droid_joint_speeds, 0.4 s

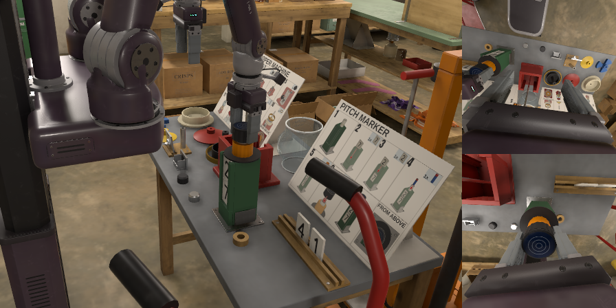R joints -28 17 47 91 0 25 -166, 369 -25 251, -1 0 -100, 23 -97 0, 55. L joints -3 0 5 141 0 34 3, 289 177 401, 0 0 -100, 0 100 0, 94. Torso joints 854. Base. Camera -75 -965 743, 35 81 -47, 92 -38 4

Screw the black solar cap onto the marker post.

[0.00, 0.00, 0.00, 0.01, 0.01, -0.02, 0.51, 0.51, 0.00, 0.00, 0.00, 0.00, 0.00, 0.00, 0.00, 0.00, 0.000, 0.000, 0.000, 0.000]
